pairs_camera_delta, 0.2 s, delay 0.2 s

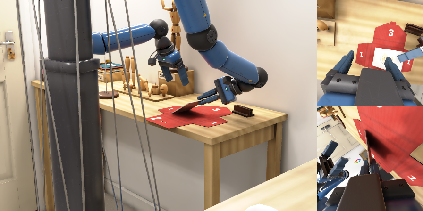R 164 -20 1669, -87 37 32, 32 93 -19, 10. L 73 -102 1749, 33 83 45, 59 20 -79, 94. Base. Camera 470, -2 -97 -25

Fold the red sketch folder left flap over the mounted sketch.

R: position x=+0 y=+0 z=+0 rotation rx=+0.1 ry=+0.0 rz=-0.1 grip=+20 | L: position x=-1 y=+0 z=-1 grip=-40
